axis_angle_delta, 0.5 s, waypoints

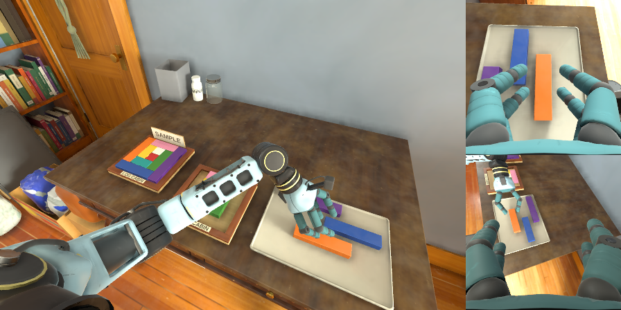R 535 -285 344, 32 73 -60, 94 -30 14, 112, tips 19 -66 131, 19 66 131, -19 66 131, -19 -66 131. L 490 -36 90, 1 -71 -70, -100 -2 1, 41, tips 19 29 131, 19 -29 131, -19 -28 131, -19 28 131. Base. Camera 129 35 583, 66 33 -67, 44 -90 0

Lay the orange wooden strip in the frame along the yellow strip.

right position: 0.0 0.1 0.0
left position: 0.0 -2.1 -5.4; rotation: -0.51 -0.81 -0.29 0.8; gripper: 4.1; thumb: 0.0 0.0 0.0; index: 0.0 -0.1 0.0; middle: 0.0 -0.1 0.0; ring: 0.0 0.0 0.0
base: 0.0 0.0 0.0
